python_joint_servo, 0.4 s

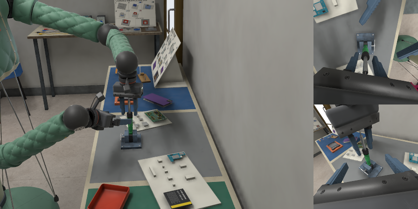R joints 5 11 17 116 70 -84 129, 699 -300 146, 54 75 -37, 81 -58 0, 110. L joints 72 4 -84 82 -108 92 -22, 741 -242 142, 0 0 -100, -99 16 0, 41. Torso joints 779. Base. Camera 903 -1485 743, -4 91 -42, 100 3 -2
right.servo_j([0.088, 0.193, 0.295, 2.022, 1.214, -1.460, 2.255])
right.gripper.move(0.110)
left.servo_j([1.262, 0.066, -1.463, 1.440, -1.893, 1.608, -0.376])
left.gripper.move(0.041)
torso.move(0.779)
base.move(0.000, 0.000, 0.000)

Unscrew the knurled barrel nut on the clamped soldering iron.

left.servo_j([1.302, 0.067, -1.518, 1.438, -1.850, 1.563, -1.082])
